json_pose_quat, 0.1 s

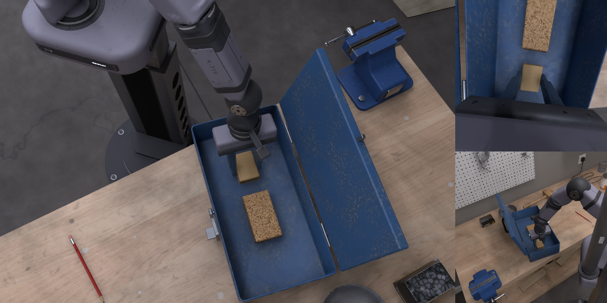R 215 433 24, 15 10 -98, 55 -84 0, 49. Camera 555 494 1037, -34 -11 -94, -30 95 0
{"arm": {"position": [0.215, 0.433, 0.024], "rotation": [0.027, -0.955, -0.283, -0.084], "gripper": 0.049}}

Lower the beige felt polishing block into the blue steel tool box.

{"arm": {"rotation": [0.028, -0.955, -0.283, -0.085], "gripper": 0.072}}
